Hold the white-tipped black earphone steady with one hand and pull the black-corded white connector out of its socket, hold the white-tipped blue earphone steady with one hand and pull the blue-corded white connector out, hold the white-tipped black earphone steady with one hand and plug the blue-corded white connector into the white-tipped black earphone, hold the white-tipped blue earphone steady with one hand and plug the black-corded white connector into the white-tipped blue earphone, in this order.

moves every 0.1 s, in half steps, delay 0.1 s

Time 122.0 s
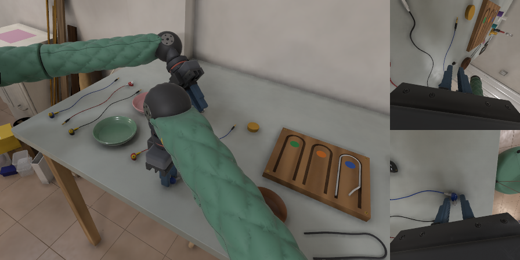C541 R490620342500600500457500410025e545586231 L511601391551555434547418468014e361577389

hold
R501496498500500500475
hold
hold
R499498498
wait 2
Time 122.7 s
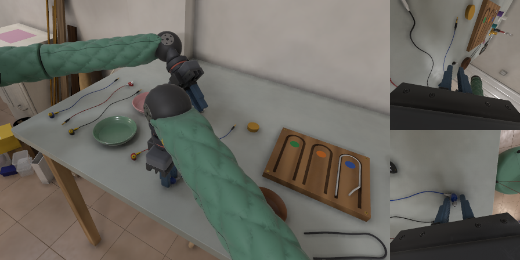C541 R490621342500600500457500410025e546586231 L511601390551555434547418468014e361577389

hold
hold
R499492498
R499472498 L504496495
R506452500501498502500 L506496493
R534448510507490511500 L509494492
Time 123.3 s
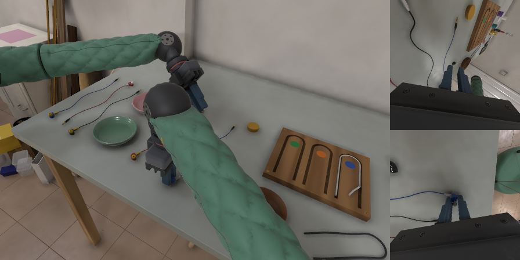C541 R490619342500600500457500410015e546585231 L511601390551555434547418468014e362577389

R566454524511480518500 L509496492
R586462541516476522500 L509496490
R588470554518476522500 L509496492
R583480563521476521500 L508494494
R575484564522470517500 L506494493
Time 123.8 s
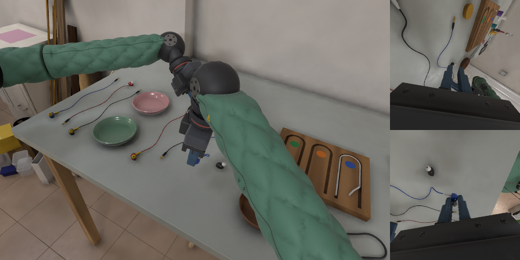C541 R506608350484598509471504404015e549581227 L513601389551555434547418468014e364577389

R546490543524442505500 L507494492
R518494516528412492500 L507494492
R500498500530394482500 L507494490
R499498496530392482500 L507494490
R499496498530392482500 L509496492
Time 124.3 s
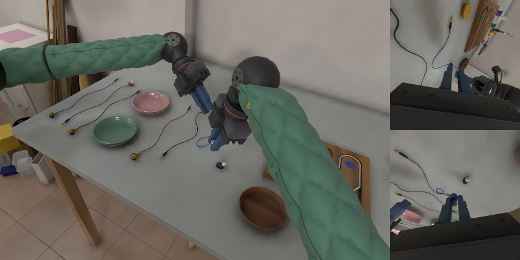C541 R516607359474595515540525412015e550578228 L515600387551555434547418468014e366577389

R501496498530392482500 L508498494
R499496498530390482500 L509496492
R499498498529392481500 L509496490
R499496498530390482500 L509496490
R499496498530388482500 L509496492e526498495
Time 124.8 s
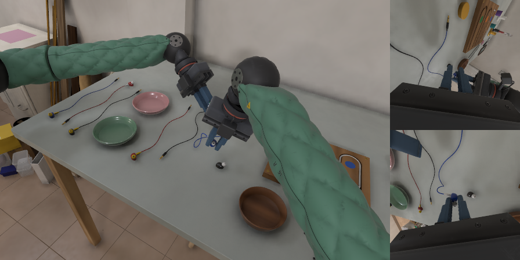C541 R516607360475595516596527494015e551574228 L518600386551555434547418468014e368578388

R499496496530392482500 L507496492
R501496496530390482500 L507496492
R501498496529392481500 L507498492
R505498504528398483500 L509496492
R528496533528424496500 L509496492
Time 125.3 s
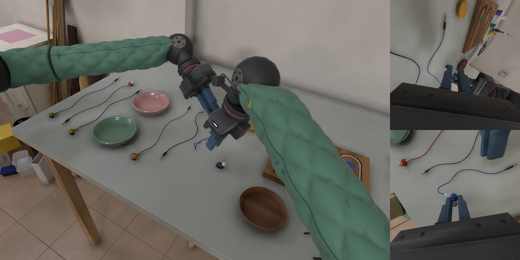C541 R516607359475595516558502582015e552571227 L520601384551555434547418468014e369577388

R551494566526456512500 L509498492
R558494586524474518500 L509500492
R551496593526478518500 L509500492
R534494581526480516500 L506498493
R520492565526482516500 L504496493
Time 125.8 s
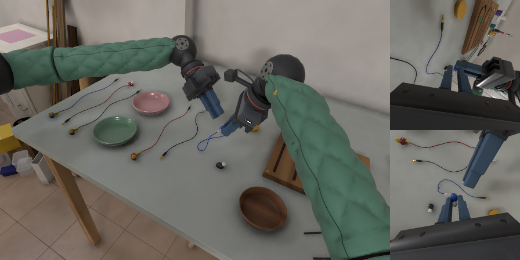C541 R529606378458587525526485595015e546574240 L522601383551555434547418468014e371578387

R508492536518490510500
hold
L501496496
hold
hold
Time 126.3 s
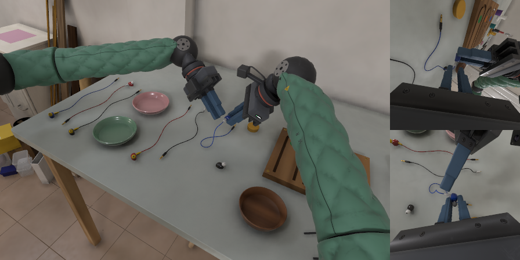C541 R530606385451582531521477595015e543575243 L523601383551555434547418468014e372578387

hold
R499496498500498500500 L498498499
R499496498
hold
hold
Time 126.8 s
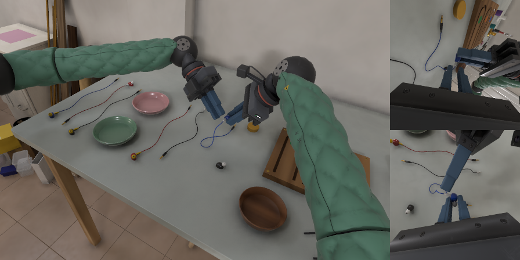C541 R530606385451582530520477595015e543575243 L522601383551555434547418468014e371578387

R501496498 L506504493502502501500
L512510489504502501500
L512510489
L508504494
L504500495
hold
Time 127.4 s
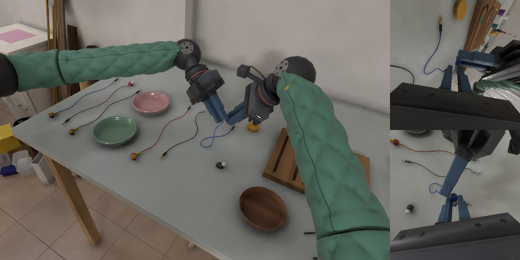C541 R530606386451582530520477595015e543575243 L525604382550556434547419466014e374578386

L499496496502500499486
hold
L501496498500500500500
hold
hold
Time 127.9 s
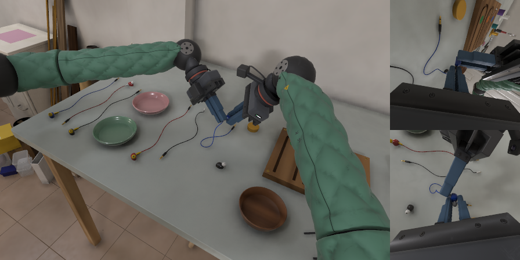C541 R530606386451582530520477595015e543575243 L525604381550557435547419466003e374578386

L497498495
L494496492
L493496489e509500498
L492496485
L491498483
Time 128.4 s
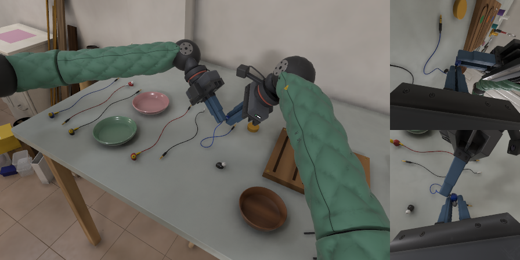C541 R530606385451582530520477595015e543575243 L524604381551557435547419466003e372578387

L490498484
L495496490
hold
hold
hold
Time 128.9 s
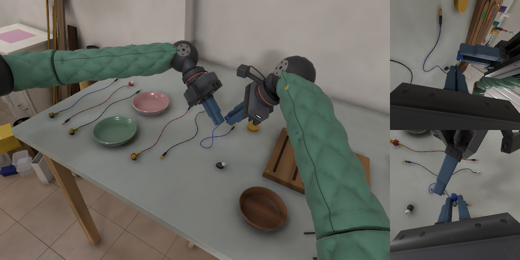C541 R530606386451582530520477595015e543575243 L523604378550557434547419466003e371578387

R503502490493498488500 L493496504
R506506481487494475500 L484496512
R508506475484494470500 L475494520
R511510470482492470500 L473494521500498500500
R514512469482492470500 L472494523
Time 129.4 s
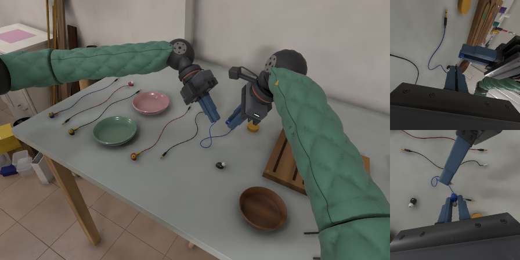C541 R532608381467592519512484598015e545569244 L518603382550556435547419466003e367578388

R514514469482492470500 L474496524e496500501
R512516472482492470500 L475494522498500499500e498498501
R510518474482492470500 L474494524
R506518479481492471500 L472494523
R505520483483492474500 L473494521
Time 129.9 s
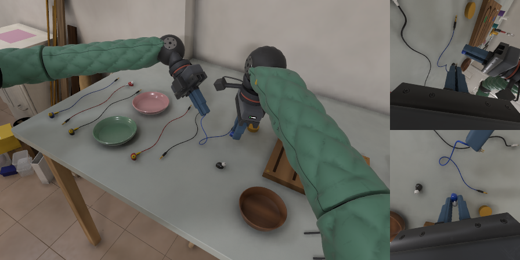C541 R535613375490599504503497600015e546563246 L512603388551556434547418467003e363578389

R503526490489496482500 L475494522500498500500
R502534494 L475494522
R501530496 L478494518
R501518496e483524516 L484494512e506498500
L490494505
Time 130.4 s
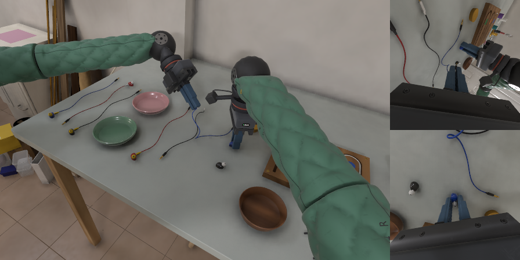C541 R535620374500600496501504600015e544562249 L506602394552556435548418468003e357578390

hold
hold
hold
R499500498499500502510
hold
hold
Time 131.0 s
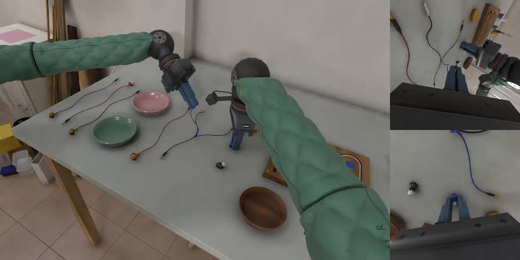C541 R535621374499600496501504600016e543563249 L505602395552556435548418468003e356577390

hold
R499482498
R499456498
R492442485502506499500
R477446458502520499500 L499496498
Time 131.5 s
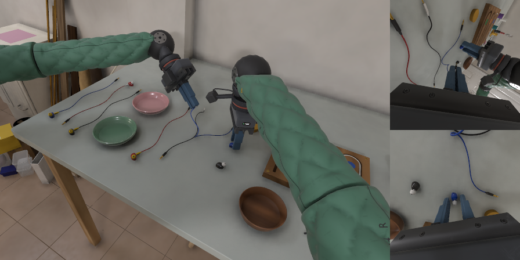C541 R535618374499600496501504600025e544562249 L505602395552556435548418468003e356577390

R466466433502530499500
R457484420502534499500
R459506427502534501500
R467518442502534501500 L501498498
R480520463502526501500
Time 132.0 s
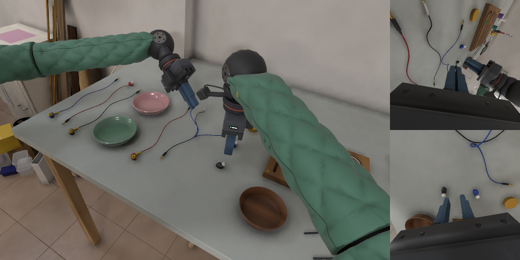C541 R527611359500600499525501597025e551562235 L505602395552556435548418468003e356577390

R489512480
R498500493499504502500
R499496498
hold
R499508496500498500500
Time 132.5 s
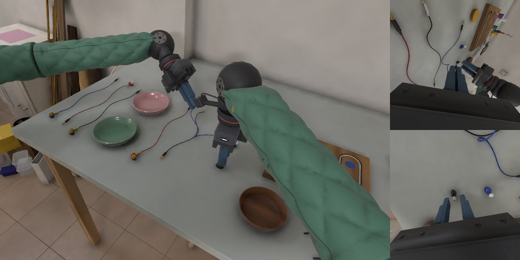C541 R524614354500600500537500593025e553565231 L505602395552556435548418468003e356577390

R502530494500496500500
R502538494500496500500
R501526496
R501508498
hold
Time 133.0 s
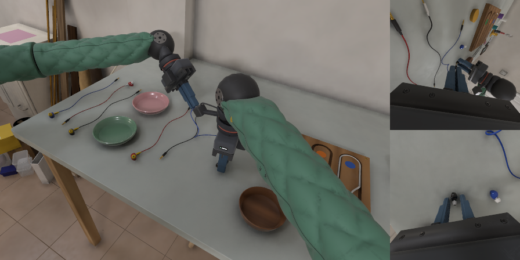C541 R524620354500600499535501594025e552568230 L505602395552556435548418468003e356577390

R499496498
R499496498502498501475
hold
R501498496500500500500
hold
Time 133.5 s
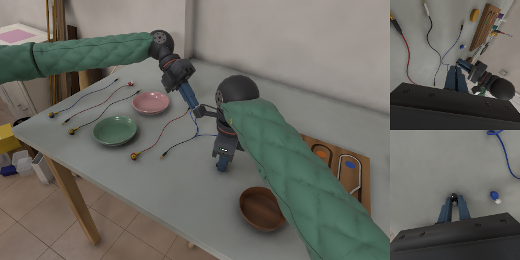C541 R524621354500600500534500594015e552568230 L505602395552556435548418468003e356577390

R499484498 L502496494
R499460498 L505496489
R507442511505498506500 L509498484
R520440531512492516500 L508498480
R523452555517488526500 L508498480
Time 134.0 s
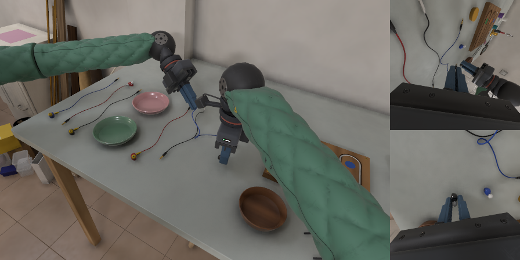C541 R526611357495600503532499595015e553565231 L506602392551556435548418468003e357577390

R513466575519488529500 L510498482
R499480587519488527500 L512498483
R485488592521488527500 L512498483
R475494591522490525500 L512498483
R470494587524490526500 L512500483e524502497
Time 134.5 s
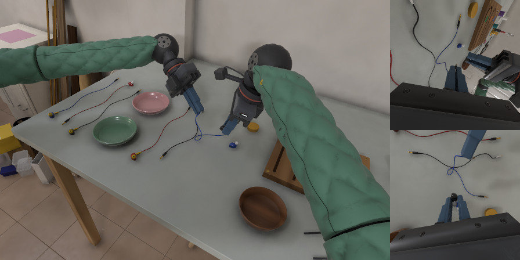C541 R526606377471594516523491597015e547567241 L509603389552556435548418468003e359578389

R466494578524490526500 L513500485
R466494563525490526500 L511498491500498500500
R475494541519492520500 L508498494
R489494516512496510500
R496496501 L501496496
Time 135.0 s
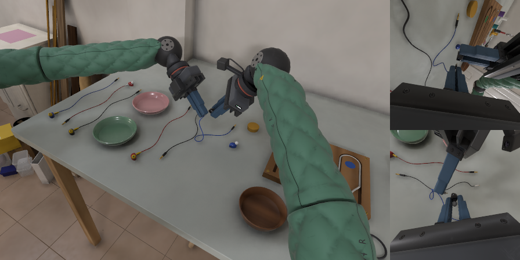C541 R519606394451582529518478596015e538574251 L512604387552555435548418469003e360578389

hold
hold
hold
L503496505500504500500
R501496498 L503496509499506502500
L506496508
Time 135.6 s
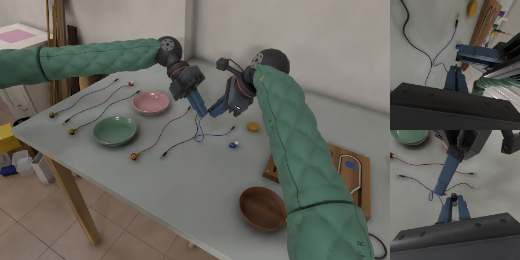C541 R519606394451582530518477595015e538575251 L512603388551555434547418468003e362578389

L505498504502502501500
L501498502
L499500502
L498500501
L498500501
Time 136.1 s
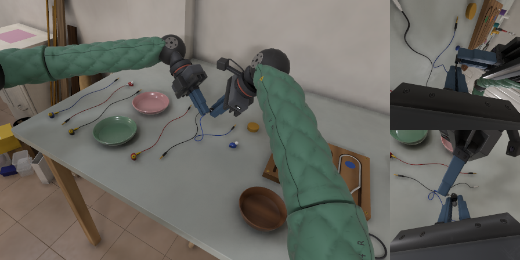C541 R519606394451582530519476595015e538575251 L513604389549556433547418467003e364578389

L501498502
L505496504
hold
hold
hold
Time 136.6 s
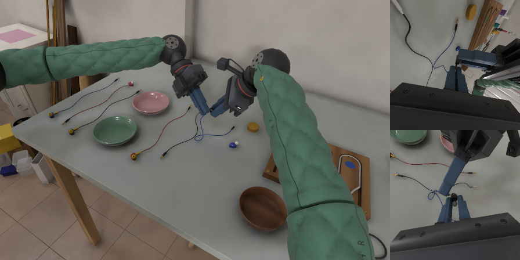C541 R519606394451582530519476595015e538575251 L513604389549556433547418467003e365578389

L503496505498502501500
L504496507
L508498509502496499500
L507498506507490496500
L505496506505492497500
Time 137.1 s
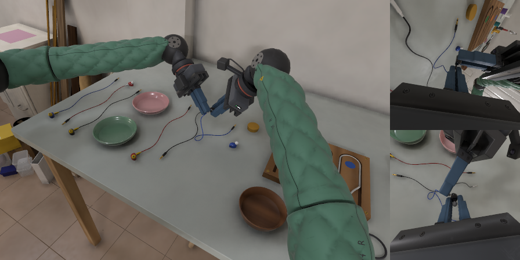C541 R520606395452582531519476595015e538575251 L514604390548555432547418467003e366578388

L501494502500498500500
L497496497
L493498489
R495498494
L496496493500502500500
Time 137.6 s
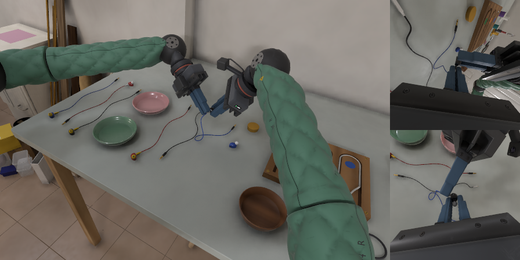C541 R519606394451582530519477595015e538575252 L513604390550556434548418467003e364578388

hold
hold
L499496496500500500511
hold
hold
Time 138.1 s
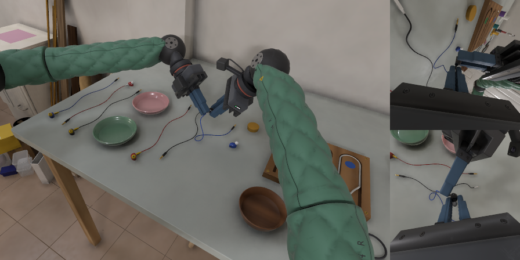C541 R519606394450582529518477596015e538575251 L513604390550556434548418467007e364578388

hold
L498496499
L491486510e513494500
R502498501498500499500 L481476521e507486504
R509500513490506491500 L472476529503500505500
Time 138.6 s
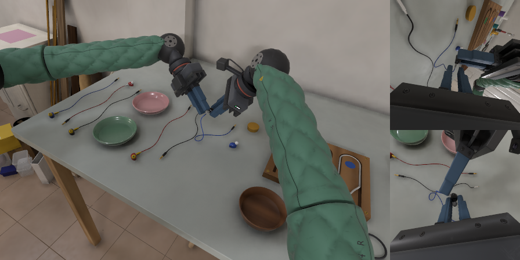C541 R519606394451582529518477595015e538575251 L512602391550556434547418467014e363577389

R519504529483510480500 L468486530503500509500
R524504539478514475500 L465490533503498509500
R527504542479516473500 L462494535505498510500
R527506542479516473500 L460496534505498512500e500480506
R528508540481516473500 L462498530505498512500
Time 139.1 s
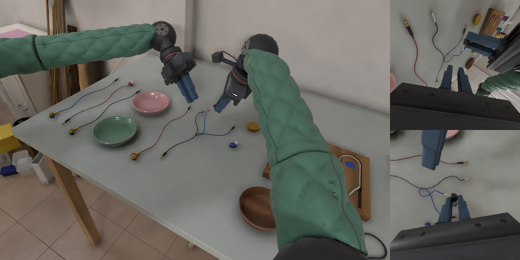C541 R525608404471594518527490596015e529562267 L502600401545562436555424465014e358571392

R526512537481516471500 L461504532505498512500
R524516537482516470500 L459506532505498512500
R520522529484518470500 L462508530505498510500
R515526519485516473500 L459510532505498510500
R508530507491510483500 L460512530505498512500e503488503
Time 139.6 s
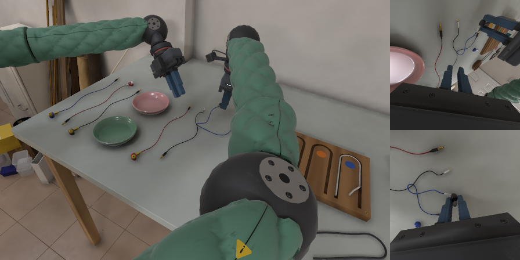C541 R531614414496600505539497592015e513553285 L491603410540569440563431463014e352568393

R502534499 L462510528505498512500
R500530492 L468506524505498512500
R498516493 L475502520505498510500
R497502495 L486498511505498506500
R497498495 L493498502
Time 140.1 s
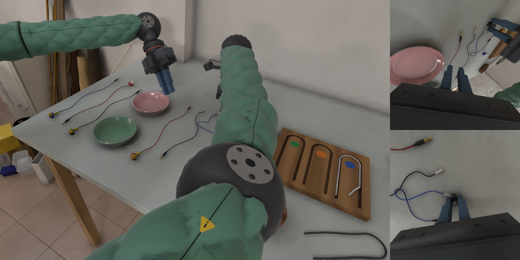C541 R532621414499600503540498591015e510555286 L484605416535574443569438462014e349565394

hold
hold
R497498495
hold
L501496496
L501496496
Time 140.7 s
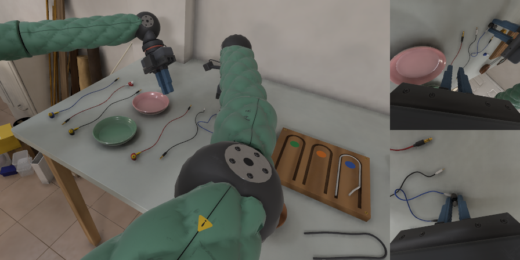C541 R531621414499600503540498591015e509555287 L484605416535574443569438462014e349565394

hold
L501496496
hold
hold
R497498495500500500510
hold
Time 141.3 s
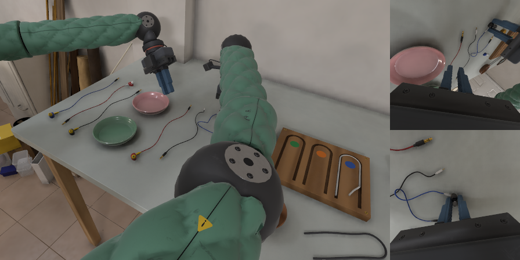C541 R531621414499600503540498591015e509555287 L484605416535574443569438462014e349565394

hold
hold
R500480494 L503498503502498507500
R500456494 L510502516507496517500
R508442481502496501500 L528504519513494525500
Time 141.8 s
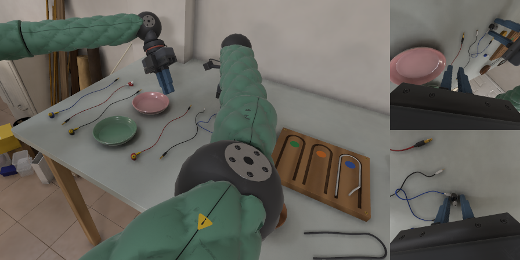C541 R532618414500600503540498591025e510553286 L485606418532577445573443462014e352563394

R520448454500486500500 L546504514515494527500
R533462424498480499500 L558506501516492530500
R533470412498476499500e567516437 L561506493517492528500e610474487
R526478408498476499500 L557508490517492526500e605474484
R516486405498476501500 L553512489517492526500
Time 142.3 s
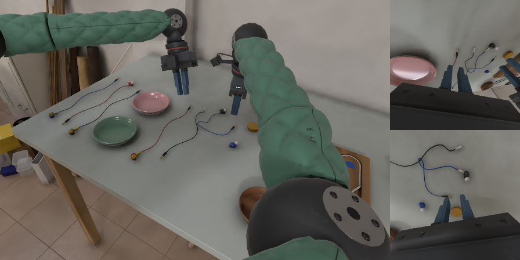C541 R538608397500600502524498597025e531553268 L499609419514590458587468461014e373556393

R506496404498476501500 L553516485517490526500
R496510403498476501500 L553518483517490526500
R486522414498476501500 L549520481517490526500
R477532439498478501500 L540518485520490525500
R475528465498482501500 L524510489515494519500
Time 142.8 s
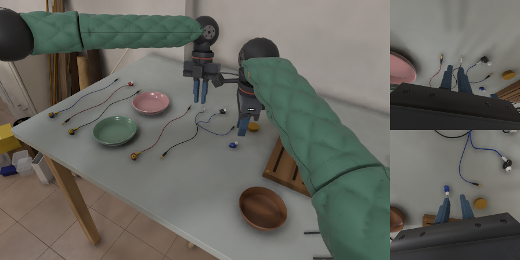C541 R538611377500600501505499600025e544557250 L511614416497595470594492466014e390553388

R484514485 L508504494507498511500
L499498498503498503500
hold
hold
R501496496 L501498496
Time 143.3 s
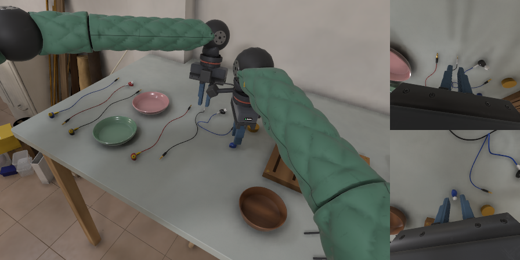C541 R535614374500600500500500600025e546559247 L513615415492597476595500468014e397551386

L501498496
hold
L497498497
L497498497500502500500
hold
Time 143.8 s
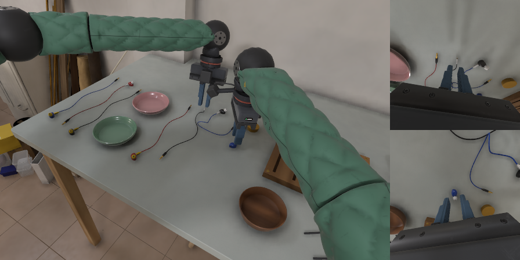C541 R535614374500600500500500600025e546559247 L513615415492597476595500468014e397551386

L499496498500500500500
hold
L499498498500498500500
L503502497500490500500
L504506499500482500500
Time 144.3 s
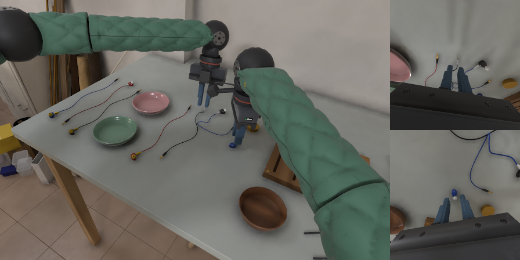C541 R535614374500600500500500600025e546559247 L513616415492597475596500471014e397552386

L504508499500478500500e527512487
R499500498 L504508499500478500500e527512487
R501518498500496500500 L502508499e525510487
R501536498500494500500 L501512496
R501532498 L501510498
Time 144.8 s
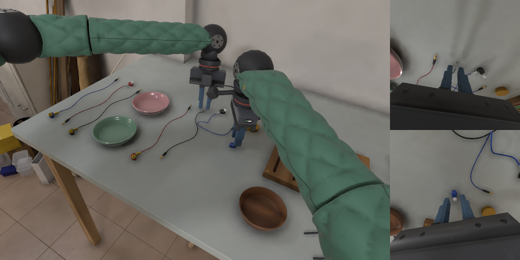C541 R535617374500600500498500600025e546559247 L514619416496596474599500484014e397552386

R501516498 L501508498
R499504498 L499502498
R499500498
hold
R501496498500500500475 L499496498500498500486
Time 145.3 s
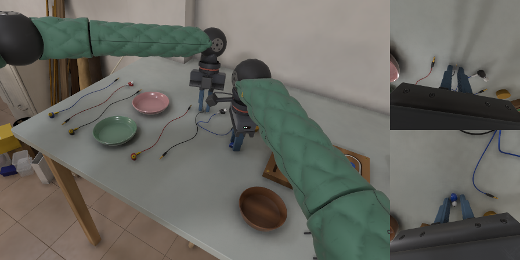C541 R535621374500600500497500600025e545562247 L514621416496597474599500484014e397554386

hold
hold
hold
R499494496 L501492496
R499472496 L501472496
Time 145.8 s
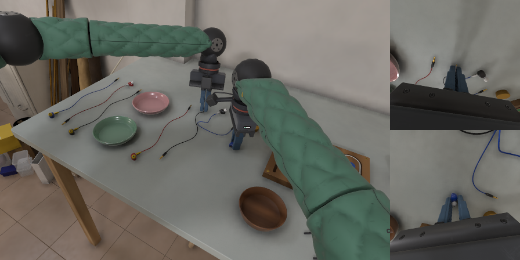C541 R535621374500600500497500600015e545562247 L514621416496596474599500485003e397554386

R499452498 L500452494501502498500
R498454501505502506500 L501448484495506488500
R497474503509506513500 L503458470490510476500
R498482506511508518500 L506466460486512471500
R497484510513508521500 L506468452486514469500
